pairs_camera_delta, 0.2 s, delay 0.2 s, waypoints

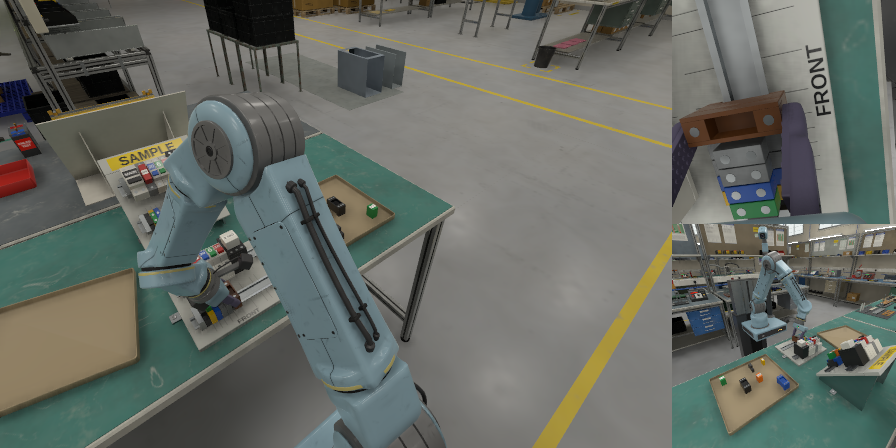R -226 168 715, 34 49 80, 63 51 -58, 57. Base. Camera 654, 0 -75 -66

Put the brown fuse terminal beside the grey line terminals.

position x=-2 y=+14 z=+11 rotation rx=-0.2 ry=-0.2 rz=-0.6 grip=-8 | base forward=+0 left=+0 turn_left=+0.0
